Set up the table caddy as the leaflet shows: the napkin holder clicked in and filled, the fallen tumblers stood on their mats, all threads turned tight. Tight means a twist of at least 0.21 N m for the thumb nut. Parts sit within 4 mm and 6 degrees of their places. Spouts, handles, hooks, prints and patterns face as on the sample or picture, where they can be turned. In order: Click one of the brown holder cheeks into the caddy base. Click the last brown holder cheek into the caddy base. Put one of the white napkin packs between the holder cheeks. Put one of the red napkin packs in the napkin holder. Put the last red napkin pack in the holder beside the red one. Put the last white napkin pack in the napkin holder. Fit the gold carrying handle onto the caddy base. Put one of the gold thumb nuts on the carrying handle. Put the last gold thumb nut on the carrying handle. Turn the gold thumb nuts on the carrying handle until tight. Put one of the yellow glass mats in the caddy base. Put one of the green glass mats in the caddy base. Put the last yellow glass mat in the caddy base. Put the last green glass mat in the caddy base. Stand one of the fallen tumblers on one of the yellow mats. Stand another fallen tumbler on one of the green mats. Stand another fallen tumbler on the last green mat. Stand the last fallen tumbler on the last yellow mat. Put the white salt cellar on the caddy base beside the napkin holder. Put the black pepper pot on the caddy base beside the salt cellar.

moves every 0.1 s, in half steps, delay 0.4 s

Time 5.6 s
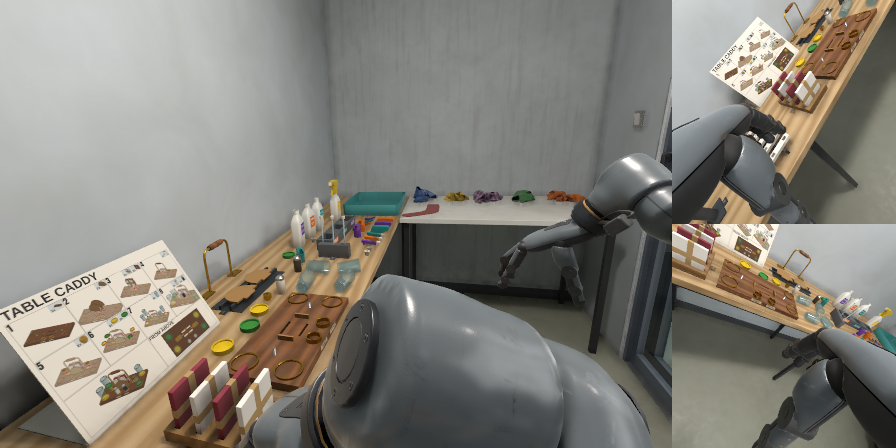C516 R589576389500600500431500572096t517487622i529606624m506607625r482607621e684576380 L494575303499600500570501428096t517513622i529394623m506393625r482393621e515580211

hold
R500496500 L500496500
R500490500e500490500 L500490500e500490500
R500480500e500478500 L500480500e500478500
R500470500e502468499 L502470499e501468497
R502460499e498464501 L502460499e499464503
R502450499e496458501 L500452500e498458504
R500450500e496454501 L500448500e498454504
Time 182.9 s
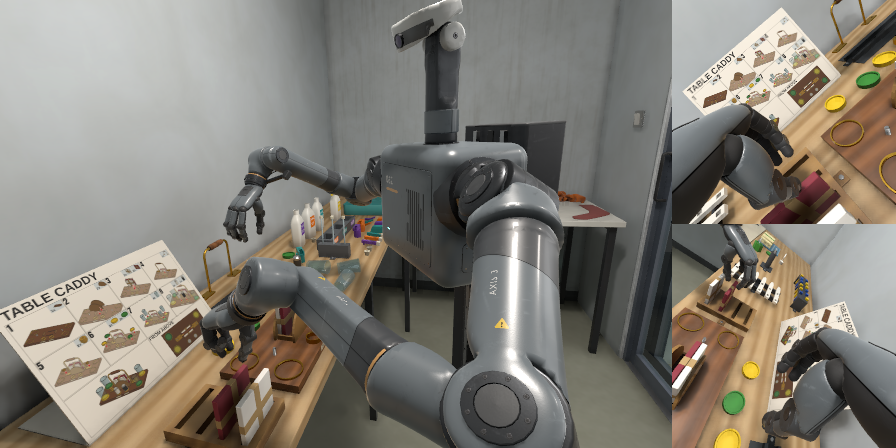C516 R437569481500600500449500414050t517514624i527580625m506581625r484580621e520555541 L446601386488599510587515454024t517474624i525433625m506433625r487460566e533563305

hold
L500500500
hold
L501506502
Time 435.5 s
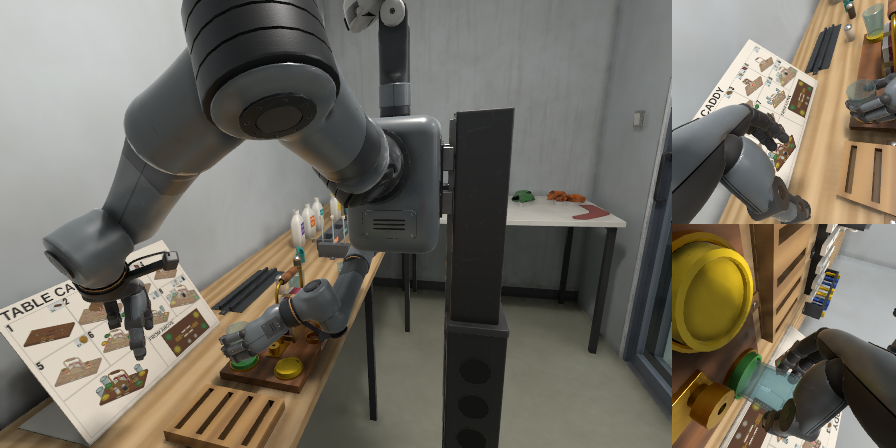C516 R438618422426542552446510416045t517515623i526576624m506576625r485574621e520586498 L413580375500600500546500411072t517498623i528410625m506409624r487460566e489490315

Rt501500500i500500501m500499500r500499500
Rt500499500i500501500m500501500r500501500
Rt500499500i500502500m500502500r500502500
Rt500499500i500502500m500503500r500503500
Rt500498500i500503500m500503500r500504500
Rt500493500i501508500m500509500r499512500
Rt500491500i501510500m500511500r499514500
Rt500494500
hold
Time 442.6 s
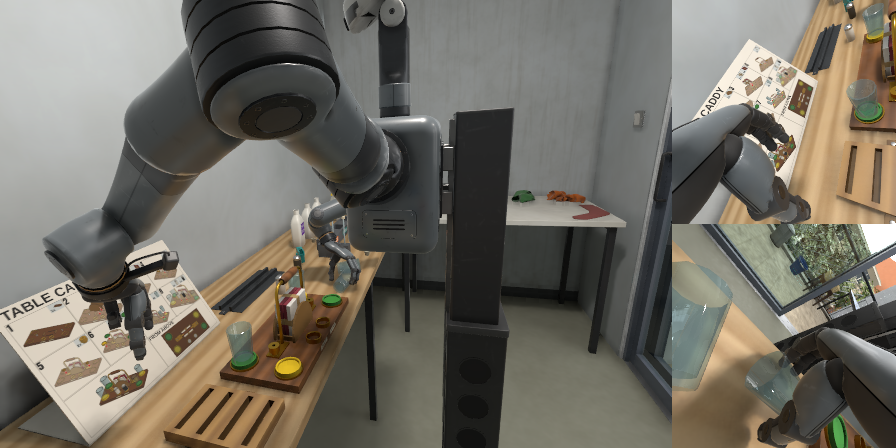C516 R500630527487595472591500459070t517503624i527589625m506590625r484590621e560545550 L413580375500600500546500411072t517498623i528410625m506409624r487460566e490490315

Rt500505500i500495500m500495500r500496500
Rm500495500r500496500
Rt500504500i500495500m500495500r500496500
Rt500504500i500495500m500494500r500495500
Rt500504500i500495500m500494500r500495500
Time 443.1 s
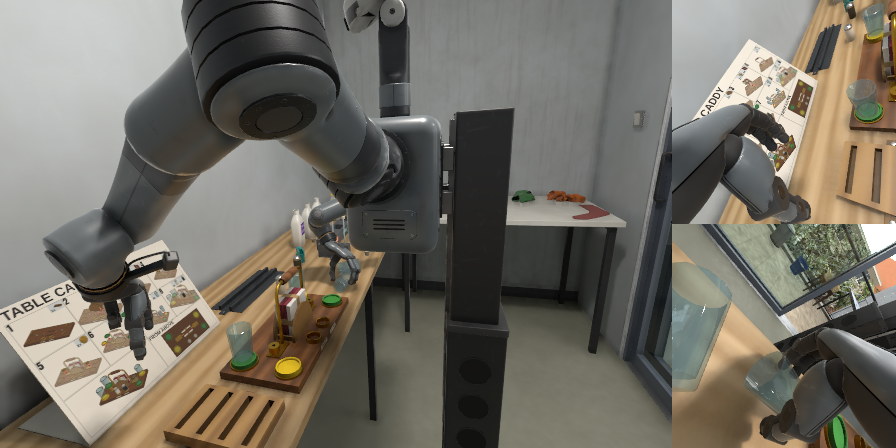C516 R500630526487595472591500459059t517509624i527585625m506585625r484586621e560545550 L413580375500600500546500411072t517498623i528410625m506409624r487460566e489490315

Rt500499500i500499500m500499500r501494500
Rt500508499i500497499m500499499r501494499
Rt501516498i500493499m500497499
Rt501521497i499490499m500495499
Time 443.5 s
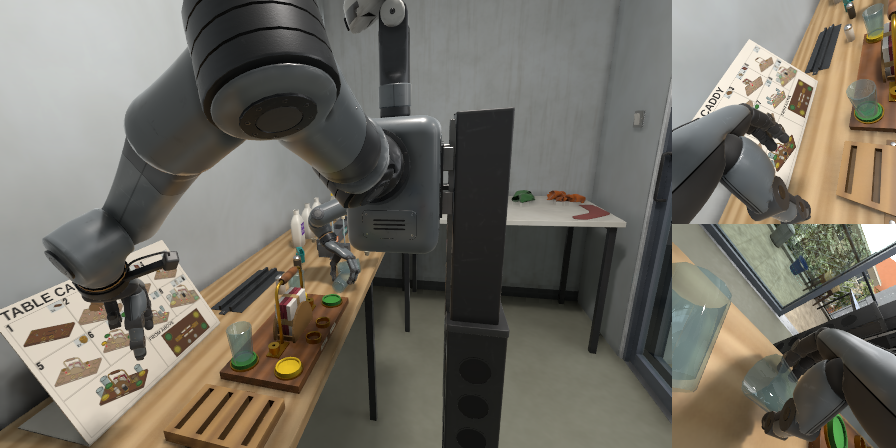C516 R500630526487595472591500459049t517514624i527580625m506579625r484581621e560545550 L413580375500600500546500411072t517498623i528410625m506409624r487460566e489490315

Ri499490499m500494498r500499500
Rt501520497i499487498m500491498r500498500
Rt502519497
Rr500497500
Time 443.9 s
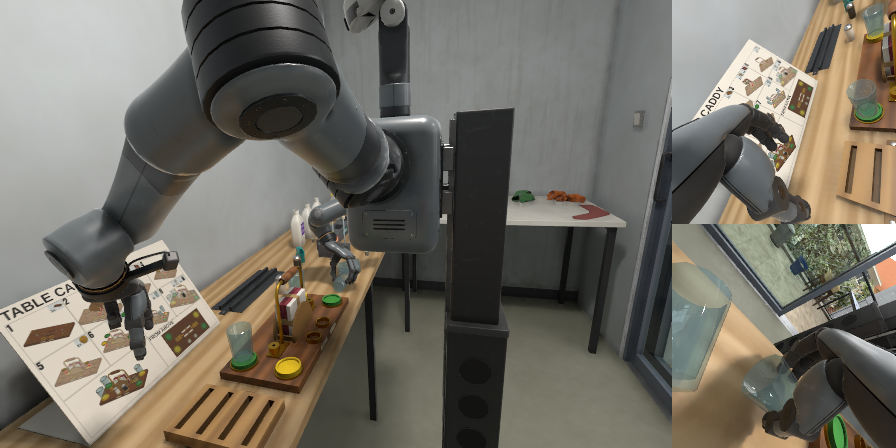C516 R500630527487595472591500459047t517515623i526578624m506578625r485574621e560545550 L413580375500600500546500411072t517498623i528410625m506409624r487460566e489490315

R500498500t502520496m500492498
R500482500
R500462500
R500450500
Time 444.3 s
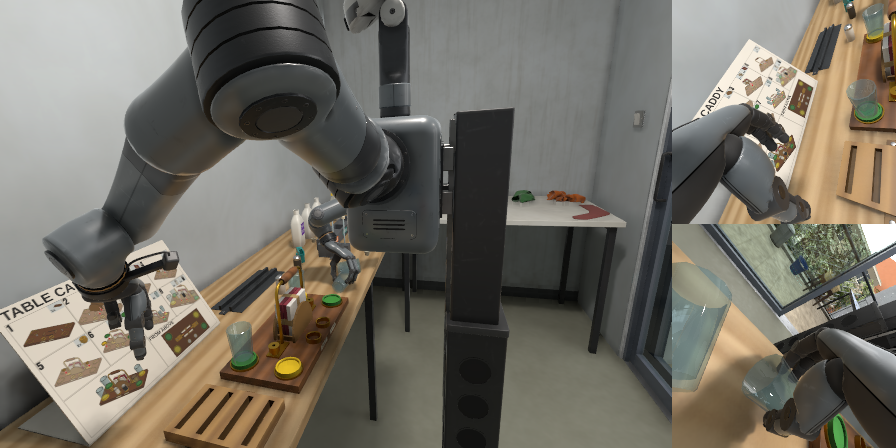C516 R500630526487595472591500459045t516516624i526578625m506577625r485574621e560545550 L413580375500600500546500411072t517498623i528410625m506409624r487460566e489490315

R501448497499502498500
R497454488498510494500
R494464477500520490500
R493474468501526487500
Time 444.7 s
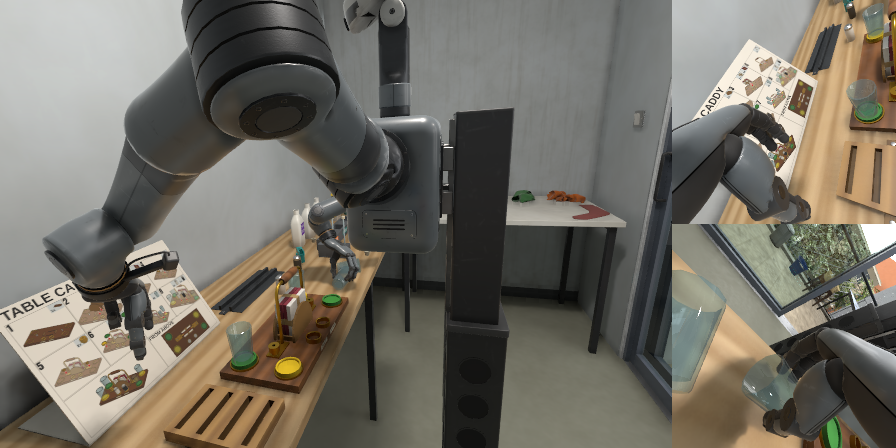C516 R500626527487595473591500459045t517516623i526578625m506577625r485573621e561543551 L413580375500600500546500411072t517498623i528410625m506409624r487460566e489490315

R493482466500532483500
R492486467500534483500
R491486470499534484500
R492488471499534484500
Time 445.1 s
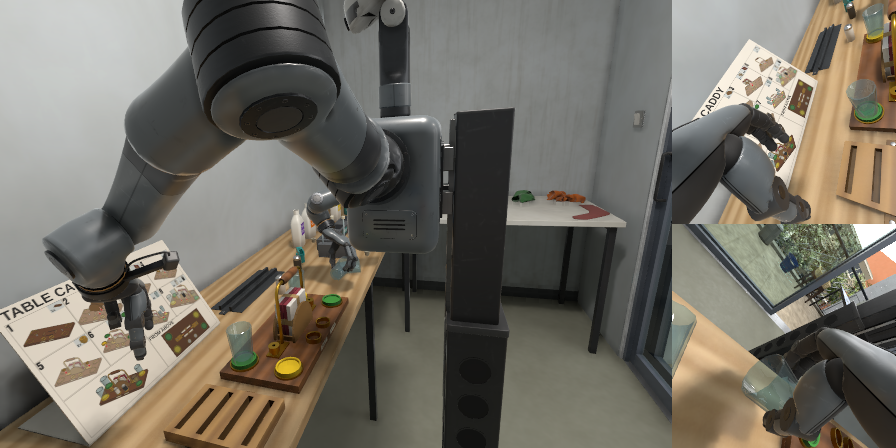C516 R499617524489596473588497452045t517516623i526578625m506577625r485573621e562538552 L413580375500600500546500411072t517498623i528410625m506409624r487460566e489490315

R492490474498534482500
R493492476498534482500
R494492477498532482500
R495492479498532482500
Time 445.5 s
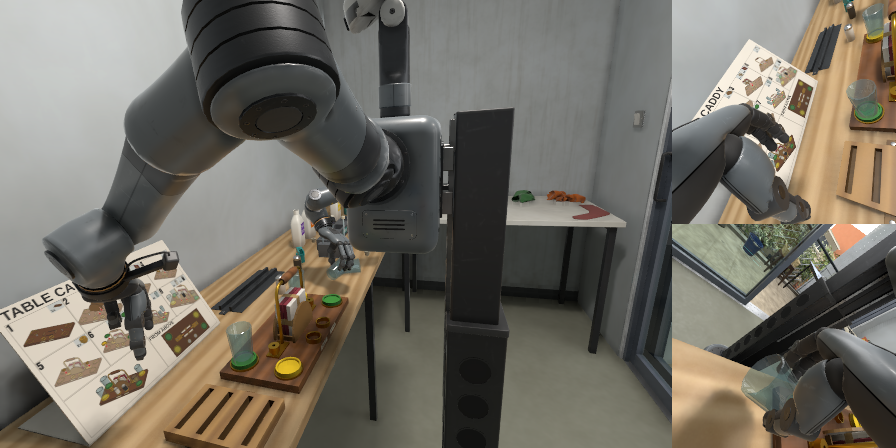C516 R498613517495597476572487432045t517516623i526578625m506577625r485573621e561539552 L413580375500600500546500411072t517498623i528410625m506409624r487460566e489490315

R496492481498534482500
R495492482496534483500
R496492483496534483500
R498494482495532482500
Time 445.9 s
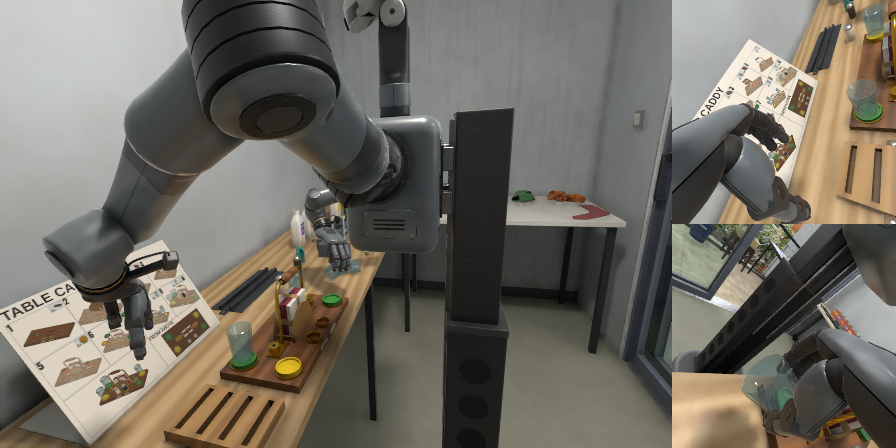C516 R496612512501597475551478417045t517516623i526578625m506577625r485573621e562541552 L413580375500600500546500411072t517498623i528410625m506409624r487460566e489490315

R498494482495532482500
R499494484495532482500
R500492486492532481500
R500492486492532481500e513488498
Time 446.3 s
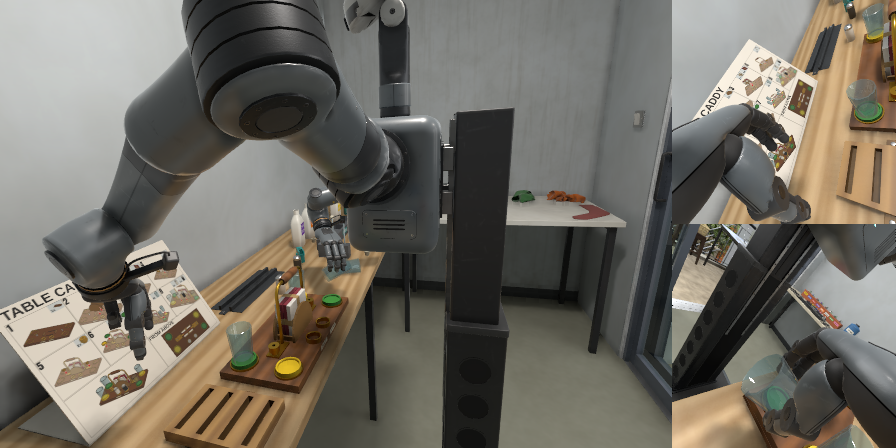C516 R496610508507596472525471408045t517516623i526578625m506577625r485573621e564540551 L413580375500600500546500411072t517498623i528410625m506409624r487460566e489490315

R498494487492532481500e514486500
R500494486492530481500
R500492486491530480500
R500492486489530481500t503520497i499489499m500493499r500497499
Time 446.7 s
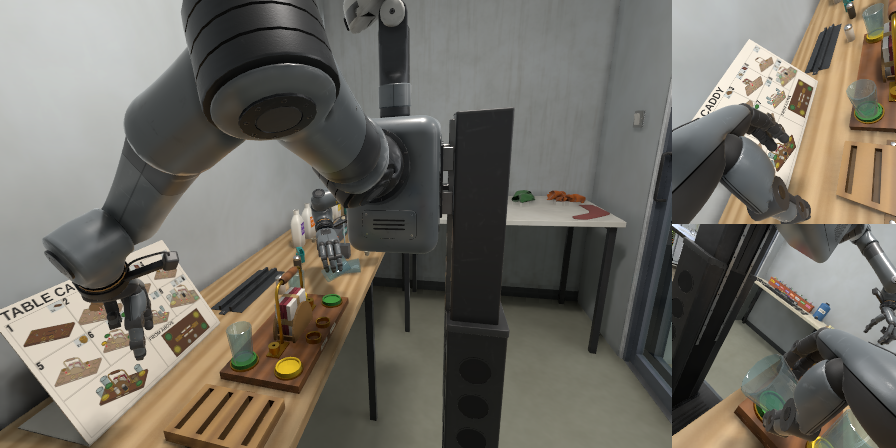C516 R496609504513593465498465406045t517516623i526578625m506577625r485573621e567540550 L413580375500600500546500411072t517498623i528410625m506409624r487460566e489490315

R501494487489530481500
R501494487488530479500
R501494487488530479500
R501494487488530479500
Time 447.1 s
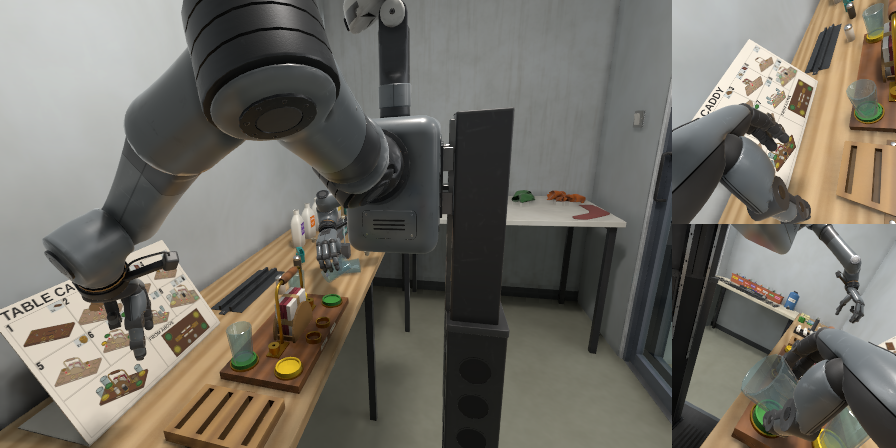C516 R495607500517588456472462412045t517516623i526578625m506577625r485573621e570537550 L413580375500600500546500411072t517498623i528410625m506409624r487460566e490490315

R499496488488528479500
R499496488485528479500
R500496490485528479500e514490495
R500498490485528479500t501520496i499488498e512488497
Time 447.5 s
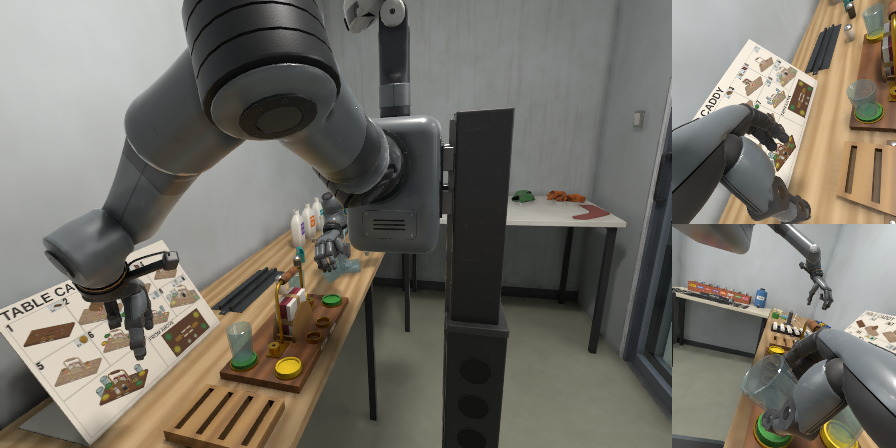C516 R496606497519581444447461425045t518515624i526578625m506577625r485572621e574536549 L413580375500600500546500411072t517498623i528410625m506409624r487460566e490490315

R499500491485528479500e521504488
R499500491485528479500e530516480
R498500489485526479500e526512482
R496502491485526479500e526518477
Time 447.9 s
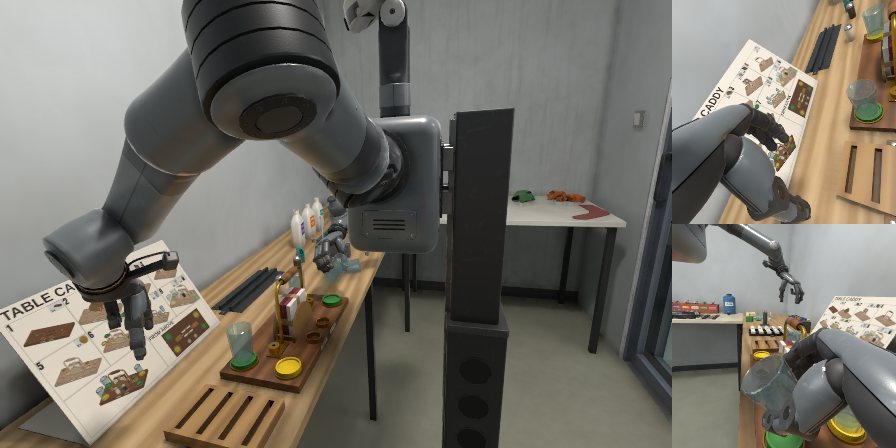C516 R495604494518572433427464442045t518515624i526578625m506577625r485572621e577534547 L413580375500600500546500411072t517498623i528410625m506409624r487460566e489490315

R495504493484526480500e526518477
R494506495484526480500e520510484
R492508496484526477500e519512482
R491510497484526477500e521518478
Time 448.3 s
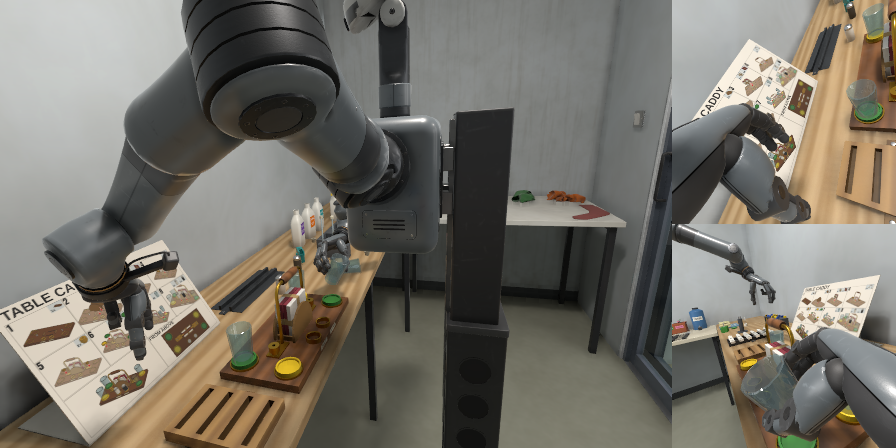C516 R495604492514561422412472462045t517515623i526578625m506577625r485572621e582536544 L413580375500600500546500411072t517498623i528410625m506409624r487460566e489490315

R490512500485528479500
R490514500485526481500
R490518500486522483500
R493526500492514488500
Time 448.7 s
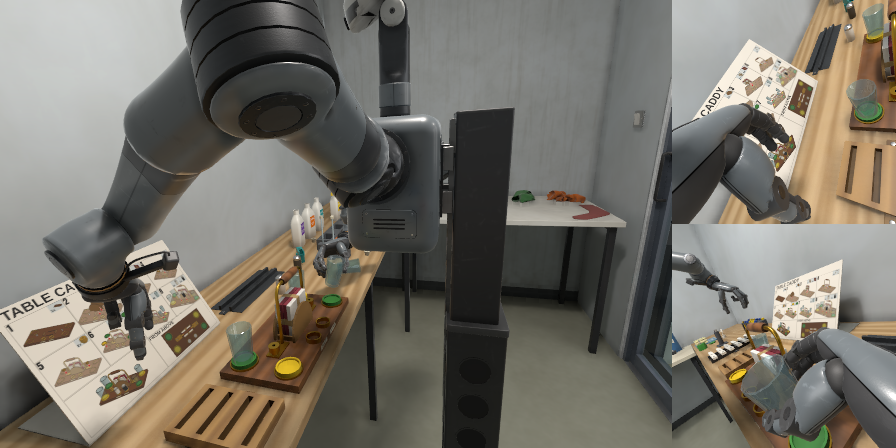C516 R493605490507549413403484483045t517515623i526578625m506577625r485572621e587539540 L413580375500600500546500411072t517498623i528410625m506409624r487460566e489489315

R496532501497506495500
R498522501
hold
hold
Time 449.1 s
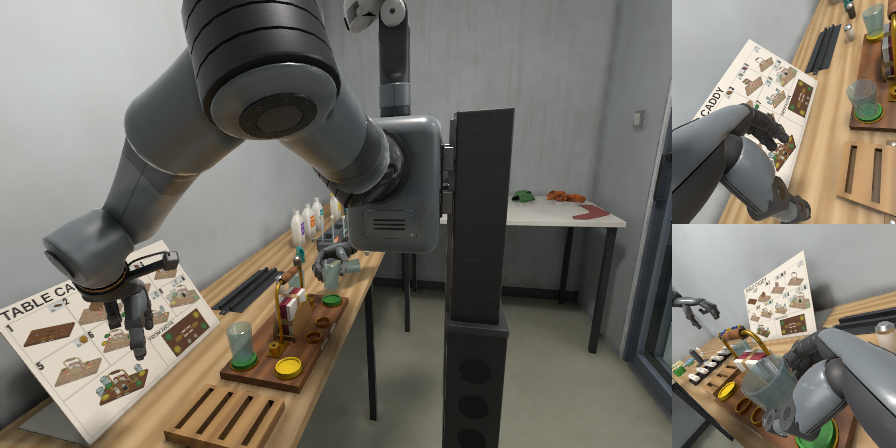C516 R491608490496538408400498503045t517515623i526578625m506577625r485572621e589542537 L413580375500600500546500411072t517498623i528410625m506409624r487460566e489490315

hold
R501508504502500499500
R503516508501500497500
R503518508
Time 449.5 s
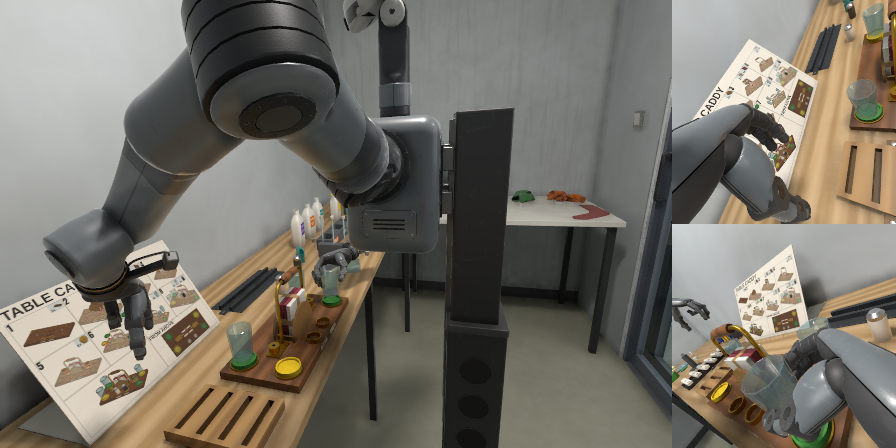C516 R490612490495537407400500506045t517515623i526578625m506577625r485572621e589545536 L413580375500600500546500411072t517498623i528410625m506409624r487460566e489490315

R501516504
R501514502
R500514500
hold
R500502500
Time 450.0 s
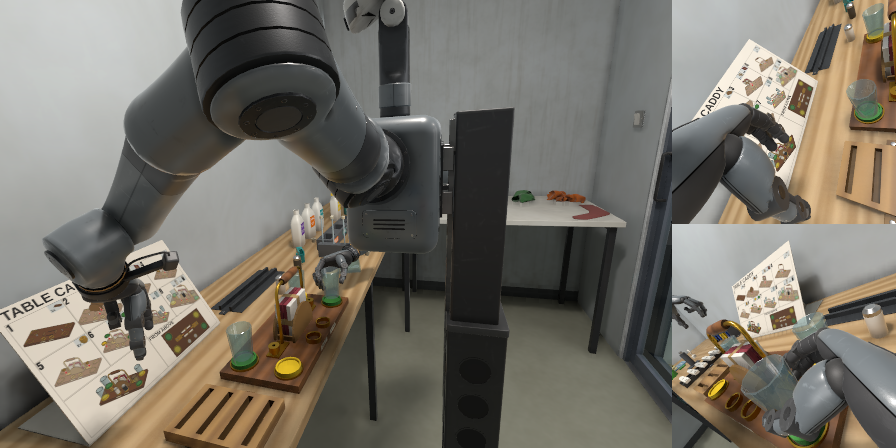C516 R491615491495537407400501506045t517515623i526578625m506577625r485572621e588546536 L413580375500600500546500411072t517498623i528410625m506409624r487460566e489490315

hold
hold
hold
R500500500t500510499i500494499m500496499r500499500
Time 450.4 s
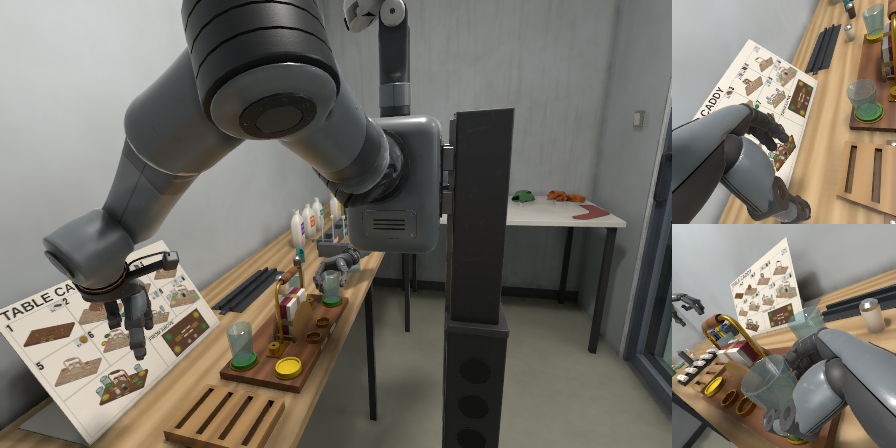C516 R491618491495537407400501506045t517515623i526578625m506577625r485572621e588548535 L413580375500600500546500411072t517498623i528410625m506409624r487460566e489490315

Rt499500500i500499500m500499500r500499500
Rt500499500i500501500m500501500r500501500
Rt501499500i500502500m500502500r500502500
Rt501499500i500503500m500503500r500503500
Rt500498500i500503500m500503500r500503500
Rt500493500i501508500m500508500r499512500
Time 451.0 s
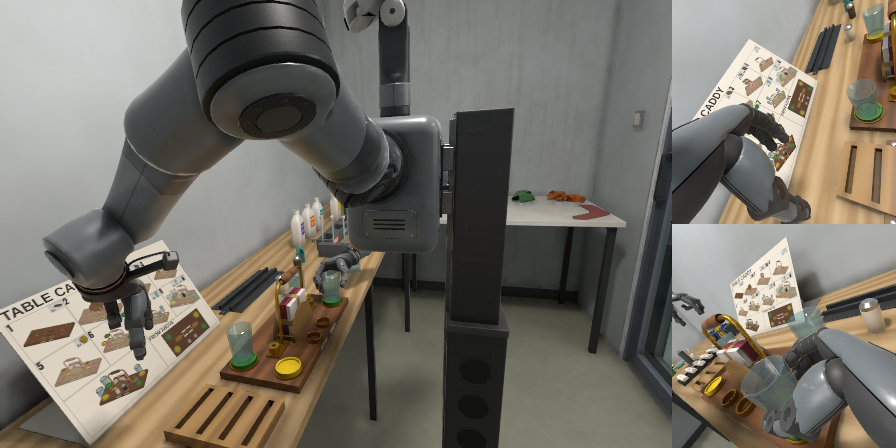C516 R491618491495537407400501506048t517513624i526578625m506577625r485572621e588548535 L413580375500600500546500411072t517498623i528410625m506409624r487460566e489490315

Rt500491500i501509500m500510500r499515500
Rt500493500
Rm500504499
hold
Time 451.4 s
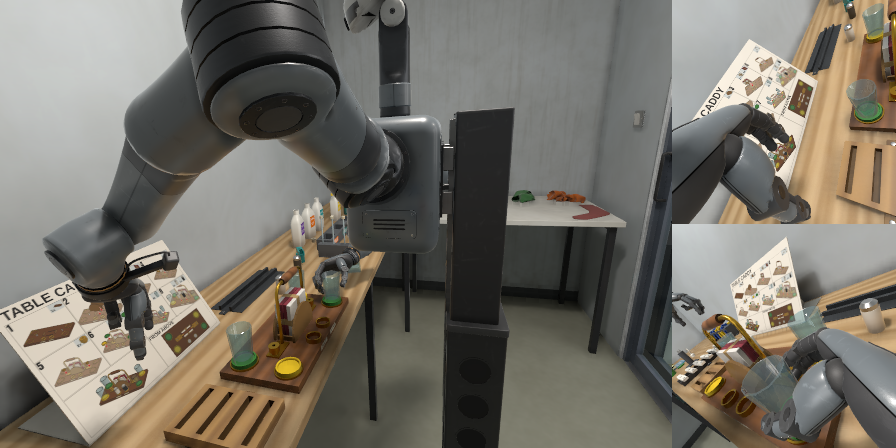C516 R491618491495537407400501506053t517511624i527582625m506581625r485576621e588548535 L413580375500600500546500411072t517498623i528410625m506409624r487460566e489490315

hold
R500494507
R500482522
R501472533e502474513
R503468539e504474509
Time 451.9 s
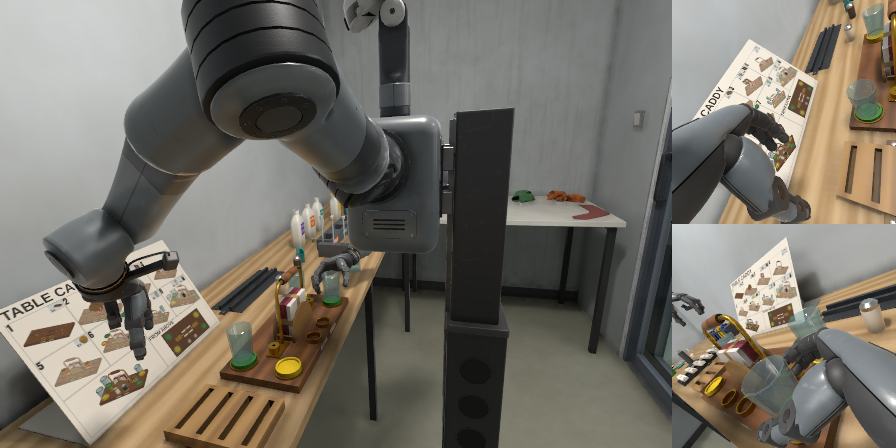C516 R491618491495537407400501506070t517503624i527590625m506590624r484590621e588548535 L413580375500600500546500411072t517498623i528410625m506409624r487460566e489490315

R503468544499500498500e512486497
R507470549499500496500e514486495
R516474559505502489500e512466507
R528476573511508480500e517446508
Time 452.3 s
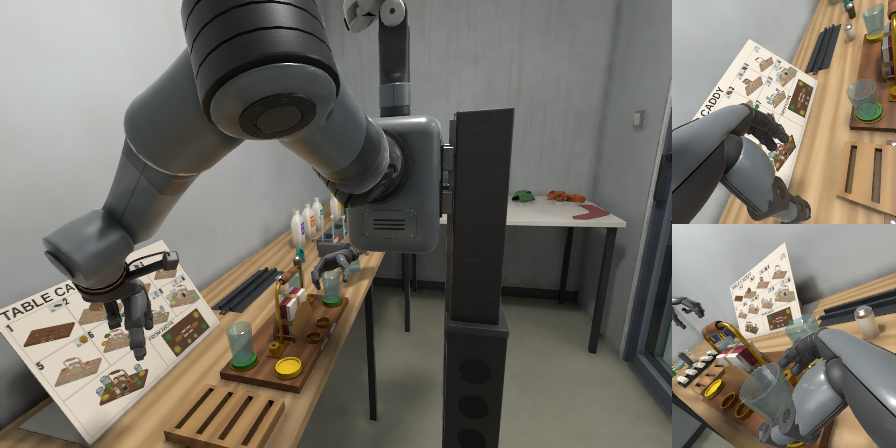C516 R491614496495537407400501506070t517503624i527590625m506590624r484590621e588545536 L413580375500600500546500411072t517498623i528410625m506409624r487460566e489490315

R535478576517512476500e527434501
R534476567521516478500e534436489
R525478554524518481500e537448480
R519482545524520486500e535460473
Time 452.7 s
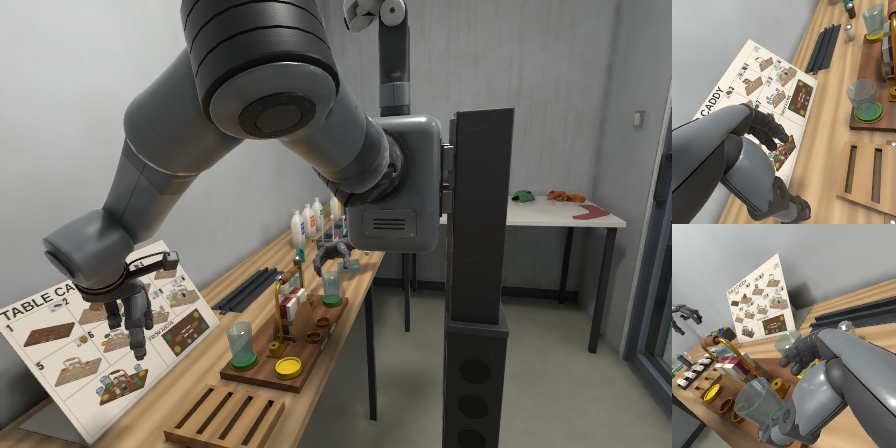C516 R493608506496539408400505507070t517503624i527590625m506590624r484590621e591540537 L413580375500600500546500411072t517498623i528410625m506409624r487460566e489490315

R513486537522520490500e531474471
R513492533519520492500e528476474
R510496529517518493500e528488471
R509498528517518493500e531512460
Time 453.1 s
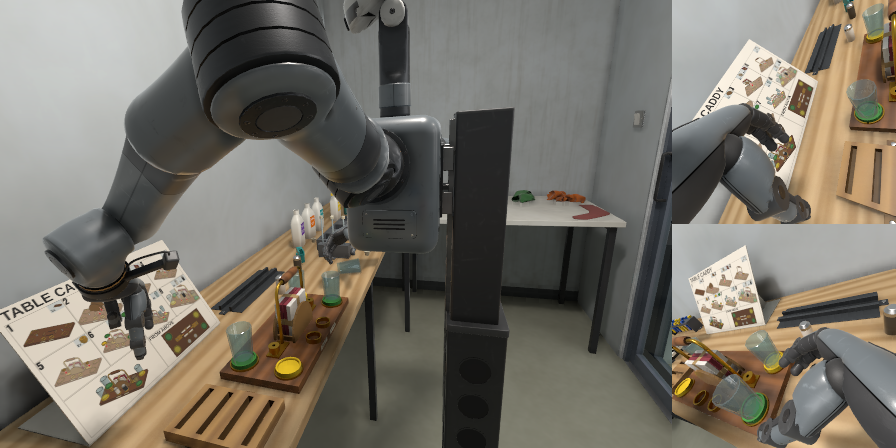C516 R499604521493553415404519520070t517503624i527590625m506590624r484590621e597527535 L413580376500600500546500411072t517498623i528410625m506409624r487460566e489490315

R506502527515520494500e532532451
R508504529515522494500e531532450
R509506530517526493500e525530451
R507508532517528493500e522526454
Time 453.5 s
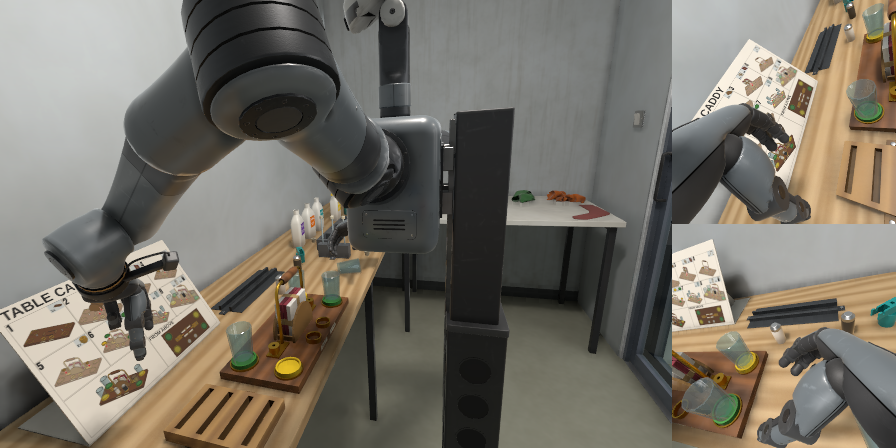C516 R502602529486566426409522537070t517503624i527590625m506590624r484590621e604522529 L413580375500600500546500411072t517498623i528410625m506409624r487460566e489490315

R507510532517528493500e516532455
R507510532517528493500e512542450
R507514532515528494500e508550448
R506514530515528494500e502550450
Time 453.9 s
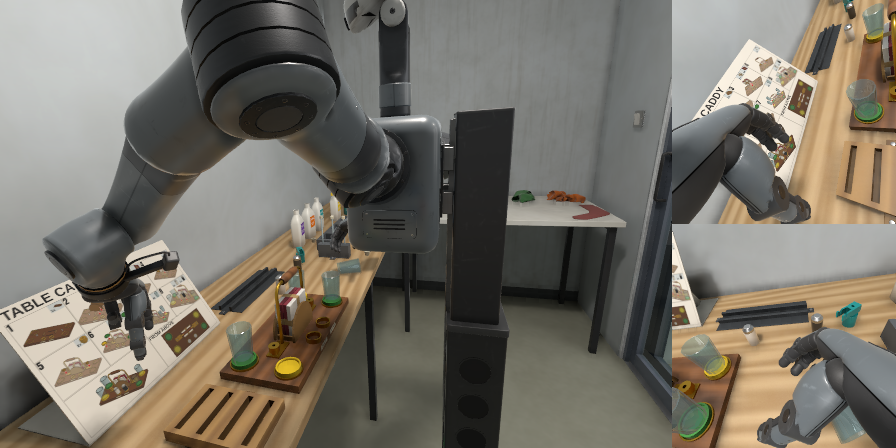C516 R503603536478575437418521554070t517503624i527590625m506590624r484590621e610528518 L413580375500600500547500411072t517498623i528410625m506409624r487460566e489490315

R508516529514528493500
R506516527514530493500
R506518527513532491500
R505518525513532491500
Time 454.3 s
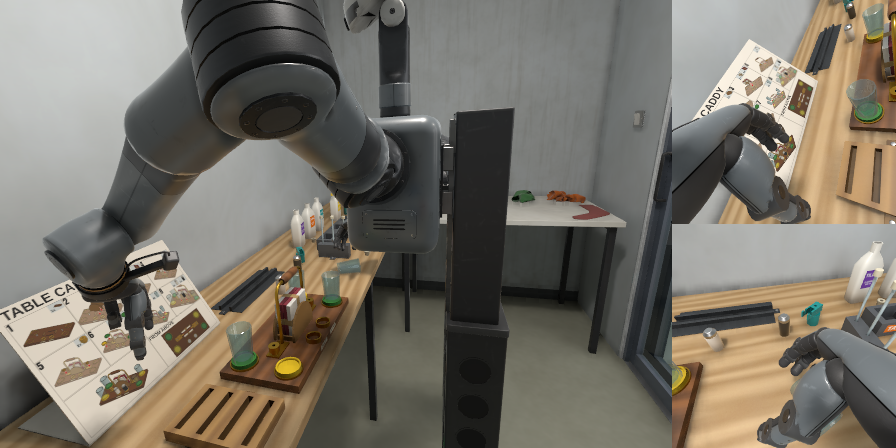C516 R505606543470582452432517572070t517503624i527590625m506590624r484590621e613537508 L413580375500600500546500411072t517498623i528410625m506409624r487460566e489490315

R506520523515532490500
R506520520515534487500
R507520517514534485500
R506518513514532485500
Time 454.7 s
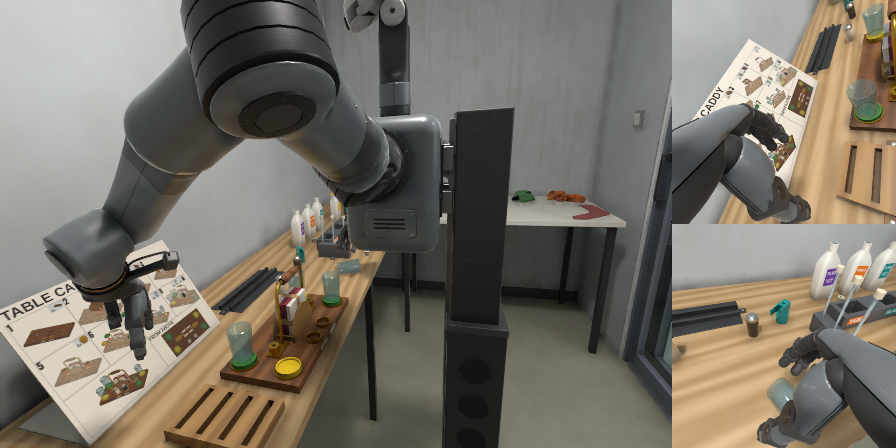C516 R506609550466588468451513586070t517503624i527590625m506590624r484590621e611548497 L413580375500600500546500411072t517498623i528410625m506409624r487460566e489489315

R505518507514528485500
R504516502511524485500
R503510501508516490500
Re493508500
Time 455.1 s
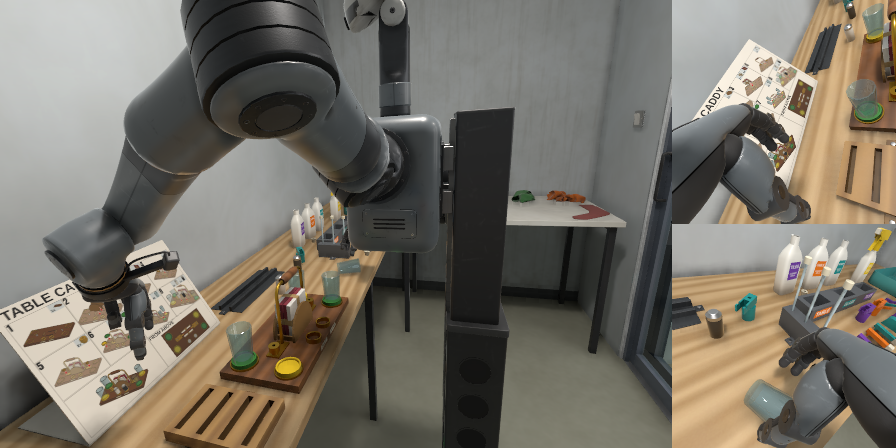C516 R508614554468594485475507597070t517503624i527590625m506590624r484590621e604562486 L413580375500600500546500411072t517498623i528410625m506409624r487460566e489489315

hold
R501500502500500500500
hold
R497508499
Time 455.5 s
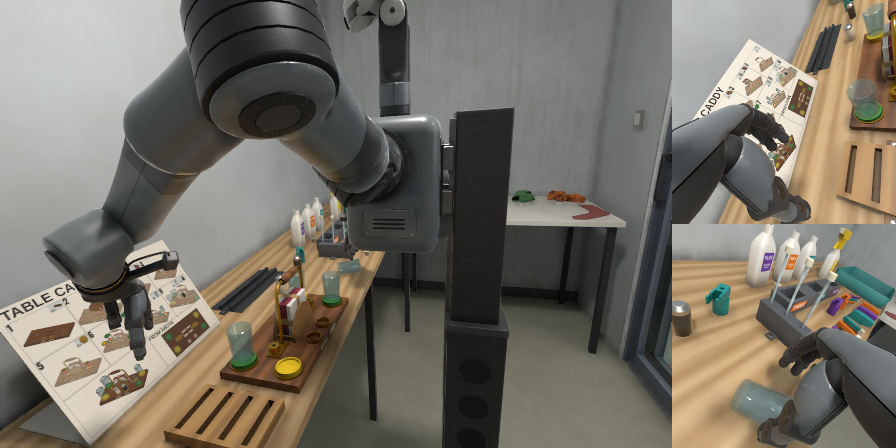C516 R509617555475597498493500600070t517503624i527590625m506590624r484590621e597570480 L413580375500600500546500411072t517498623i528410625m506409624r487460566e489489315

R493524497499502498500
R495534496
R499536498500502500500
R500534500e499500503
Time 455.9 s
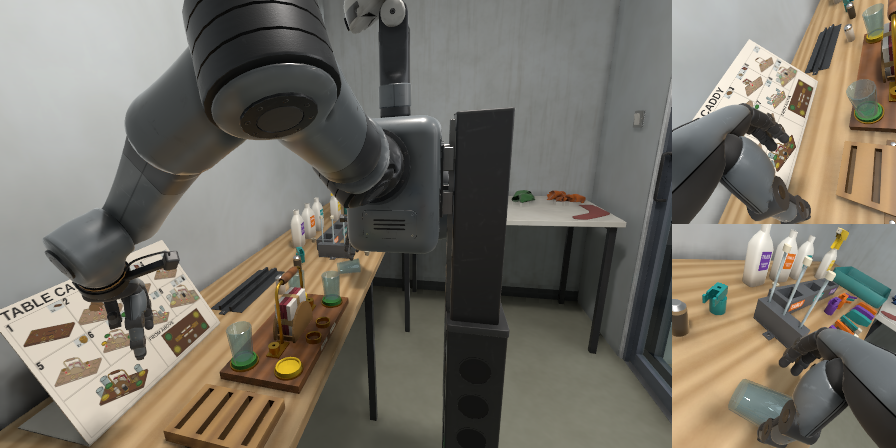C516 R509617556476597499493500600070t517503624i527590625m506590624r484590621e597570480 L413580375500600500546500411072t517498623i528410625m506409624r487460566e490490315

R500532500e503496512
R500532500e500498507
R500530500
R500522500
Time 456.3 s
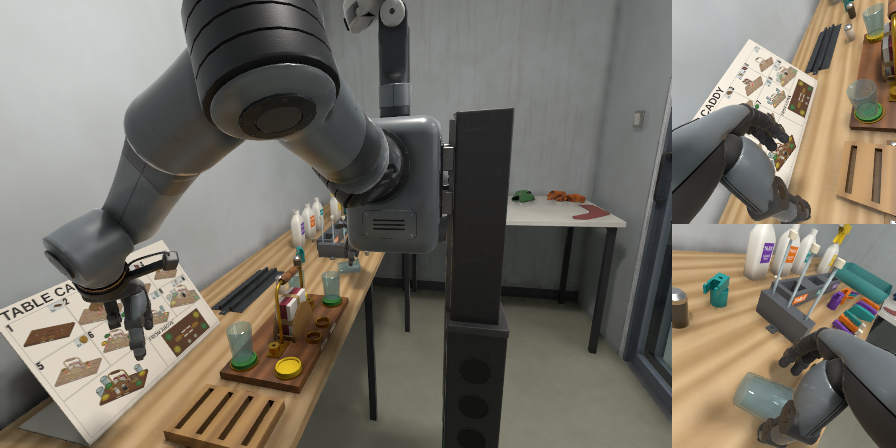C516 R508623555476597498495500600070t517503624i527590625m506590624r484590621e595572479 L413580375500600500546500411072t517498623i528410625m506409624r487460566e490490315

hold
R500502500
hold
Rt500505500i500495500m500495500r501494500
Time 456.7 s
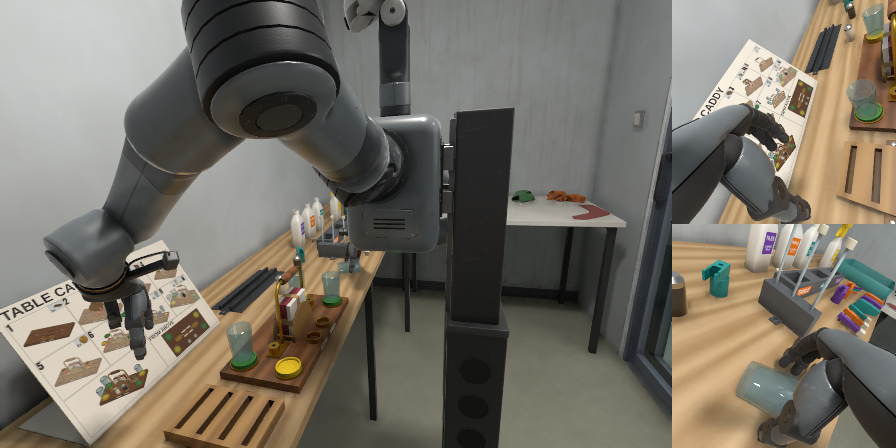C516 R508630555476597499495500600070t517503624i527590625m506590624r484590621e595571480 L413580375500600500546500411072t517498623i528410625m506409624r487460566e489489315

hold
Rt500505500m500495500r500495500
Rt500505500i500495500m500495500r500495500
Rm500495500r500495500
Rt500504500i500495500m500495500r500495500
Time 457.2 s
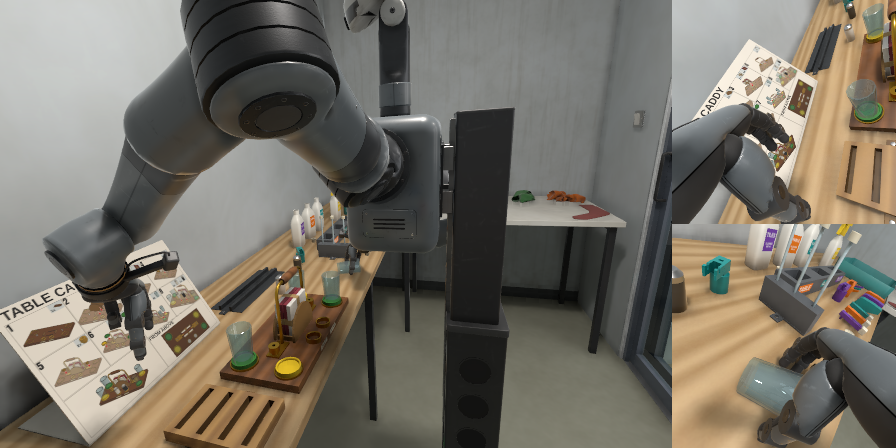C516 R508632555476597499495500600068t517504624i527589625m506589624r484589621e594572480 L413580375500600500546500411072t517498623i528410625m506409624r487460566e489489315

Rt500504500i500495500m500495500r500495500
Rt500504500i500495500m500495500r500495500
Rt500504500i500495500m500495500r500495500
Rt500499500i500495500m500501500r500501500
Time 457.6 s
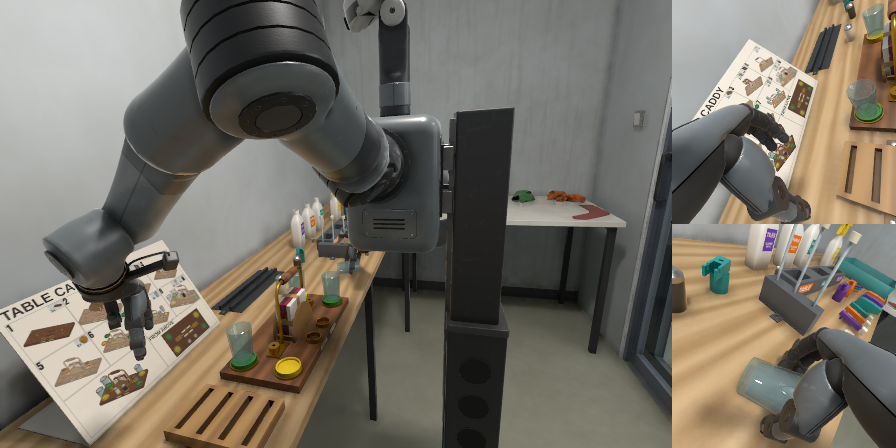C516 R508632555476597499495500600055t517511624i527582625m506582624r484581621e594572480 L413580375500600500546500411072t517498623i528410625m506409624r487460566e489489315

Rt500504500i500498500m500499500r500500501
Rt500513498i500495499m500498499r500499500
Rt501521497i499492498m500495499r500497500
Rt501521497i499490498m500495499r500496499
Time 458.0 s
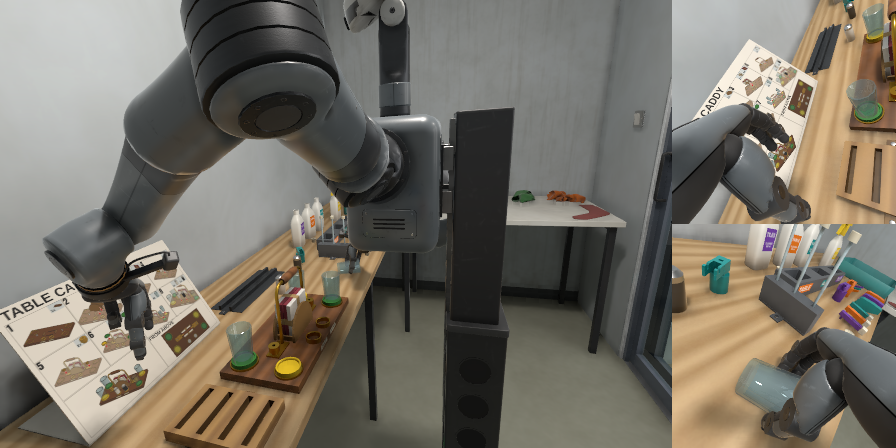C516 R508632555476597499495500600048t517513624i526577625m506577625r485576621e594572480 L413580375500600500546500411072t517498623i528410625m506409624r487460566e489489315

Rt502521497i499488498m500493499
hold
hold
hold
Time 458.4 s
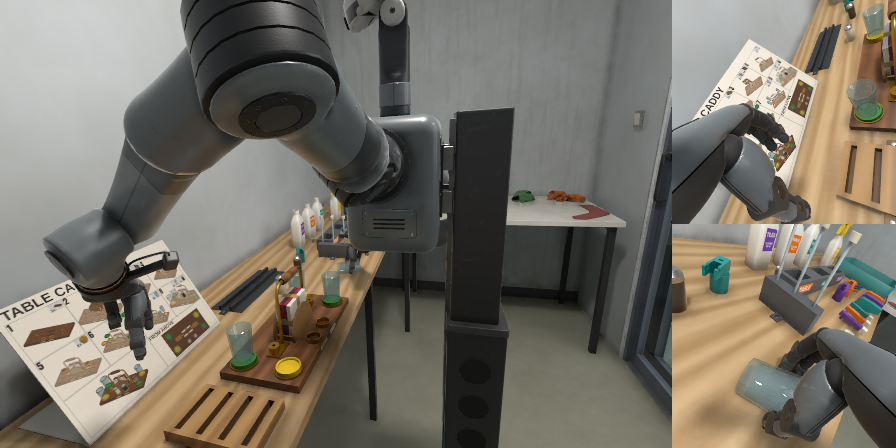C516 R508632555476597499495500600046t517514623i526576625m506577624r485577621e594572480 L413580375500600500546500411072t517498623i528410625m506409624r487460566e489489315

Re509496513
Re518484534
R500500500e526476548
Re525472554
Re523470555
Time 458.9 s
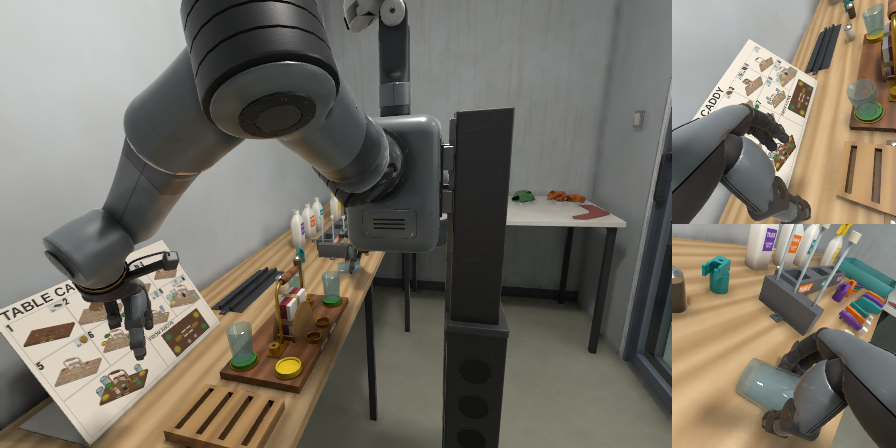C516 R508632555476597499495500600045t517515624i526576625m506577624r485576621e594572480 L413580375500600500546500411072t517498623i528410625m506409624r487460566e489489315

R502488499e518472541
R500470500e513480523
R499454498e512484511
R499446498
